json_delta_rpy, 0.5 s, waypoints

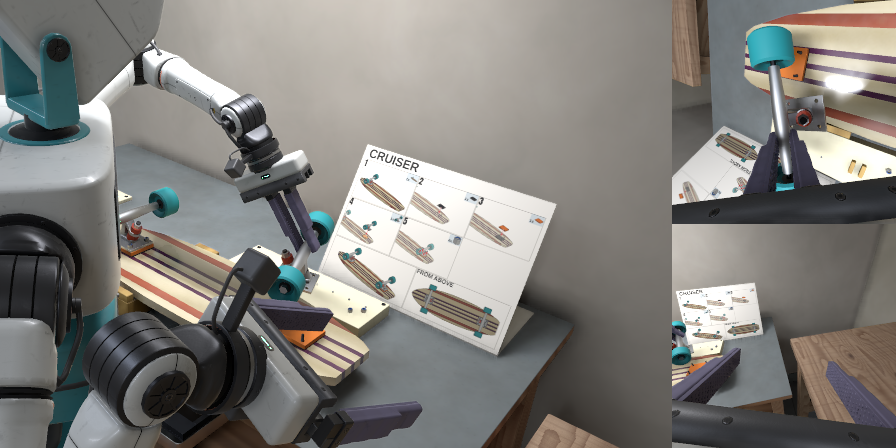R 366 -339 334, 81 41 -43, 36 -91 -19, 128. L 468 195 169, 42 -27 -87, -71 49 -50, 16. Base. Camera 151 -827 748, 30 84 -44, 95 -30 8

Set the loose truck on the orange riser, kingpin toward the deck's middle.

{"right": {"position": {"x": -0.3, "y": -0.1, "z": -0.1}}, "left": {"position": {"x": -15.4, "y": -91.0, "z": -2.6}, "rotation": {"roll": -0.9, "pitch": -0.1, "yaw": -18.3}, "grip": 0.00}, "base": {"forward": -0.1, "left": 0.0, "turn_left": 0.0}}
